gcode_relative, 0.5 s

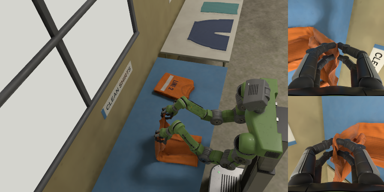R 650 -126 1123, 61 0 -79, -79 0 -61, 0, tips 19 -9 144, 18 7 143, -18 8 144, -18 -8 145. L 651 91 1132, 62 1 -78, 78 0 62, 1, tips 18 9 144, 18 -7 143, -18 -9 143, -18 8 144. Base. Camera 296 946 2710, 27 -59 -76, -95 -27 -13

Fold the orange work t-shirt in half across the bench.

T1 G91 G1 X-40.6 Y1.0 Z-8.2 A0.1 B-0.1 C0.4 S0.0
T2 G91 G1 X-41.3 Y0.9 Z-16.9 A0.0 B0.0 C0.0 S0.0
